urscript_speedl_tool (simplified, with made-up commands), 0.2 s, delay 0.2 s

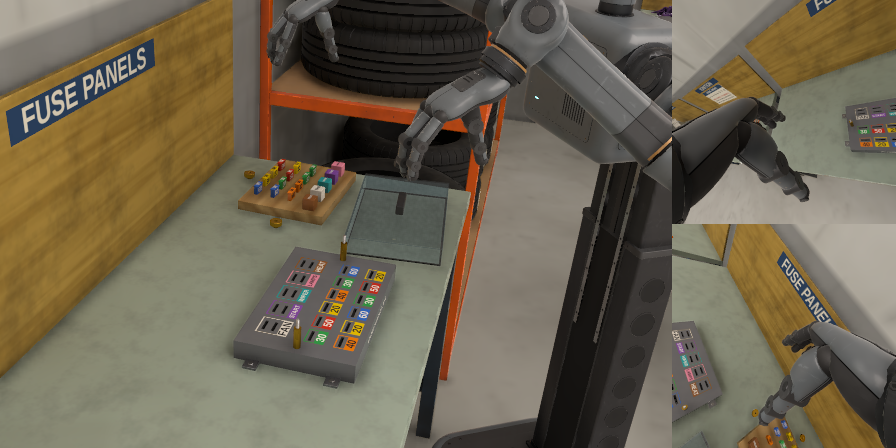R -39 420 1510, 0 100 0, -95 0 -30, 96, tips 17 -13 122, 29 106 123, 6 107 125, -18 107 121. L 172 414 1002, 0 100 0, 95 0 30, 96, tips 17 13 122, 29 -106 123, 6 -107 125, -18 -107 121. Base. Camera 872, 2 46 89, 100 -5 0

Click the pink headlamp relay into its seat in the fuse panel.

right: speedl(in_tool([0.000, 0.000, 0.000, 0.00, 0.00, 0.00]), a=5)
right: rq_move(0)
right: set_thumb([0.000, 0.000, 0.000])
right: set_index([0.000, 0.000, 0.000])
right: set_middle([0.000, 0.000, 0.000])
right: set_ring([0.000, 0.000, 0.000])
left: speedl(in_tool([0.001, -0.002, 0.000, 0.00, 0.00, 0.00]), a=5)
left: rq_move(0)
left: set_thumb([0.000, 0.000, 0.000])
left: set_index([0.000, 0.000, 0.000])
left: set_middle([0.000, 0.000, 0.000])
left: set_ring([0.000, 0.000, 0.000])
set_base([0.151, -0.003, -0.24])
